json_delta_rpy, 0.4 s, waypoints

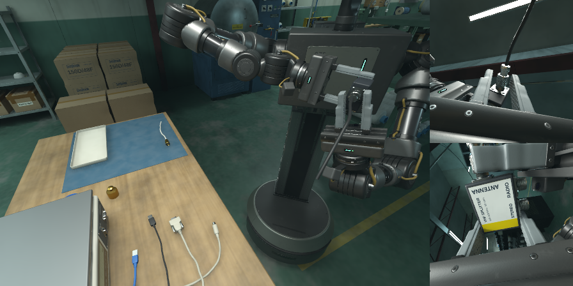R 441 4 341, 35 93 -7, 7 -10 -99, 55. L 520 -25 352, -5 -26 97, 33 91 26, 29. Camera 961 -152 513, -77 -29 -57, -33 94 -3

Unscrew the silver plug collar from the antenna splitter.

{"right": {"position": {"x": -0.2, "y": 0.3, "z": 0.4}, "rotation": {"roll": -0.4, "pitch": 0.0, "yaw": -0.5}, "grip": 0.41}, "left": {"position": {"x": 0.8, "y": -0.1, "z": -0.6}, "rotation": {"roll": -7.7, "pitch": 3.2, "yaw": -1.2}, "grip": 0.00}}
